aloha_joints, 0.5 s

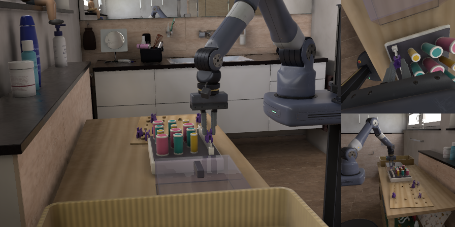R joints -37 51 79 0 50 -54, 465 300 901, 0 0 -100, 100 0 0, 17. Torso joints 555. Base. Camera 703 1532 1256, -9 -97 -23, -99 10 -3
[-0.638, 0.886, 1.381, -0.002, 0.871, -0.934, 0.15, 0.555, 0.000, 0.000, 0.000]

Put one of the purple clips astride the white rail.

[-0.638, 0.932, 1.380, -0.002, 0.827, -0.934, 0.11, 0.555, 0.000, 0.000, 0.000]
